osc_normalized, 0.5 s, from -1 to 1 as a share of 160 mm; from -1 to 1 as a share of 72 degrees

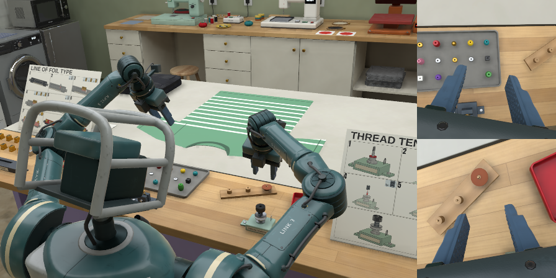R 609 -95 112, 36 10 -93, -1 -99 -12, 45. L 567 217 258, 46 -12 -88, -25 -97 0, 50. Base. Camera -444 -488 764, 79 43 -43, 46 -89 -6

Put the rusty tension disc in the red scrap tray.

[0.327, 0.095, -0.294, -0.086, -0.034, 0.200, 0.18, 0.000, 0.000, 0.000, 0.000, 0.000, 0.000, 0.09, 0.000, 0.000, 0.000]
